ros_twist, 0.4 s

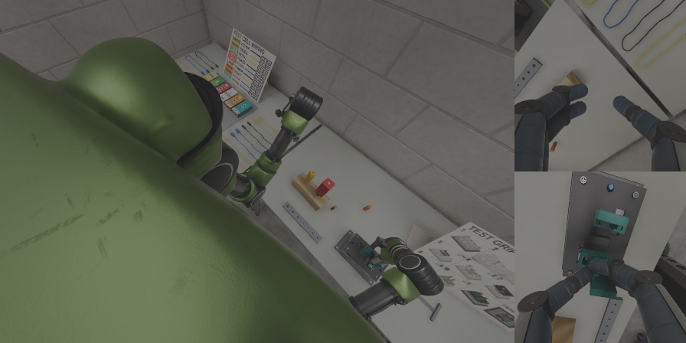R 419 -249 128, -6 1 -100, -95 -31 6, 9, tips 0 -17 144, 12 -2 142, -12 21 147. L 492 292 301, 0 0 -100, 77 64 0, 29, tips 0 24 145, 12 -22 146, -12 -23 147. Base. Camera 73 46 888, 29 33 -90, 75 -66 0

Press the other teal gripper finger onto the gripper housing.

right_twist: {linear: {x: 0.017, y: 0.004, z: -0.007}, angular: {x: 0.05, y: 0.06, z: 0.08}}
right_gripper: {position: 0.000}
right_thumb: {thumb_x: 0.000, thumb_y: 0.000, thumb_z: 0.000}
right_index: {index_x: 0.000, index_y: 0.000, index_z: 0.000}
right_middle: {middle_x: 0.000, middle_y: 0.000, middle_z: 0.000}
left_twist: {linear: {x: 0.000, y: 0.000, z: 0.000}, angular: {x: 0.00, y: 0.00, z: 0.00}}
left_gripper: {position: 0.029}
left_thumb: {thumb_x: 0.000, thumb_y: 0.000, thumb_z: 0.000}
left_index: {index_x: 0.000, index_y: 0.000, index_z: 0.000}
left_middle: {middle_x: 0.000, middle_y: 0.000, middle_z: 0.000}
cmd_vel: {linear: {x: 0.000, y: 0.000}, angular: {z: 0.000}}
